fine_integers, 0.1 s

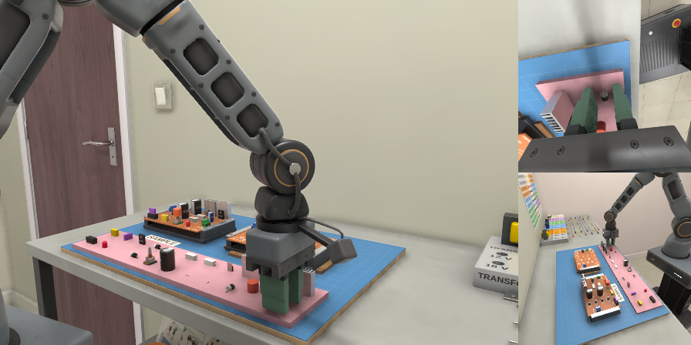R 348 -285 38, 0 0 -100, -99 17 0, 24. Base. Camera -141 -496 306, 88 44 -17, 44 -90 -1
34757,-28480,3825,-20203,24010,-31,2398,0,0,0

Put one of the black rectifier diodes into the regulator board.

34768,-28435,3528,-20202,24008,-48,1498,2,0,-2
